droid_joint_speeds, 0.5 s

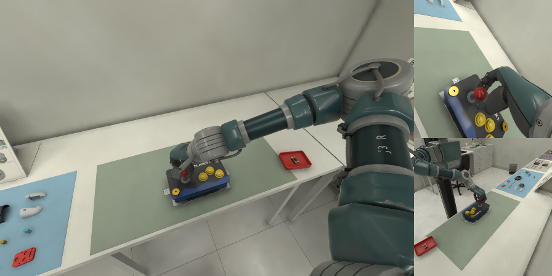R joints 104 49 -124 125 -134 44 -113, 474 -74 101, 0 0 -100, 87 50 0, 27, tips 15 24 124, 25 66 126, 7 66 124, -10 43 56, -22 42 51. Torso joints 690. Base. Head -20 46. Camera 129 -32 610, 65 -24 -72, -34 -94 0

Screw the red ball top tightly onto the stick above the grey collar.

[-0.23, -0.32, 0.28, 0.06, -0.10, 1.15, 1.37, 0.88, 0.003, 0.018, -0.007, -0.002, -0.009, -0.003, -0.002, -0.008, -0.004, 0.000, 0.000, 0.000, 0.000, 0.000, 0.000, 0.000, 0.000, 0.000, 0.000, 0.00, 0.00]
